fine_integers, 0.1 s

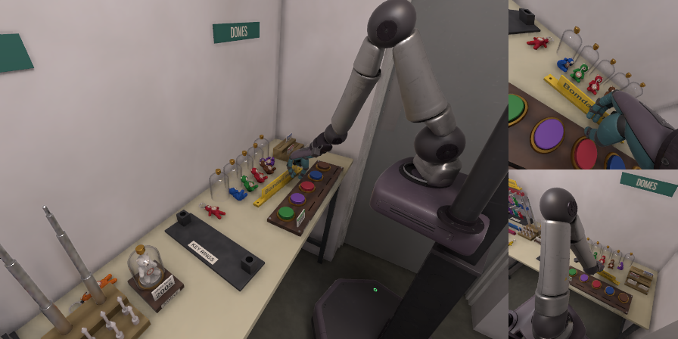R 448 111 947, 2 2 -100, 97 24 2, 15, tips 15 32 125, 23 61 125, 6 62 125, -10 41 65, -21 38 59. Base. Camera -43 797 1499, 62 -57 -54, -68 -73 0
44807,11072,94670,19299,24715,392,1476,1461,3193,12480,2338,6139,12550,623,6200,12514,-977,4071,6513,-2120,3847,5892,0,0,0

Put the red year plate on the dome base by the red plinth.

50221,5613,95390,19298,24677,384,1485,1458,3205,12479,2334,6133,12551,625,6284,12533,-979,4070,6591,-2061,3860,5863,0,-2,-1
